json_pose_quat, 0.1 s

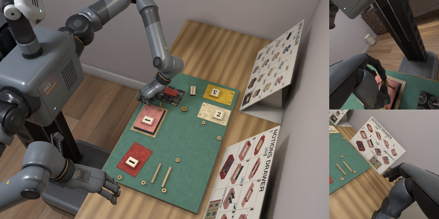R 439 -302 305, -1 0 -100, 97 25 0, 96, tips 17 -13 122, 29 106 123, 6 107 125, -18 107 121. L 373 210 73, -1 -2 -100, 63 78 -2, 4, tips 17 -32 107, 25 -59 109, 6 -45 64, -13 -42 57. Base. Camera 760 -568 1205, -22 55 -81, 93 38 0
{"right": {"position": [0.439, -0.302, 0.305], "rotation": [0.004, -0.611, -0.792, 0.000], "gripper": 0.096, "thumb": [0.017, -0.013, 0.122], "index": [0.029, 0.106, 0.123], "middle": [0.006, 0.107, 0.125], "ring": [-0.018, 0.107, 0.121]}, "left": {"position": [0.373, 0.210, 0.073], "rotation": [0.000, -0.332, -0.943, 0.013], "gripper": 0.004, "thumb": [0.017, -0.032, 0.107], "index": [0.025, -0.059, 0.109], "middle": [0.006, -0.045, 0.064], "ring": [-0.013, -0.042, 0.057]}, "base": [0.000, 0.000, 0.000]}

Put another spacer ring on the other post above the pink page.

{"left": {"position": [0.373, 0.210, 0.054], "gripper": 0.000, "thumb": [0.018, -0.035, 0.106], "index": [0.025, -0.054, 0.106], "ring": [-0.013, -0.041, 0.057]}}
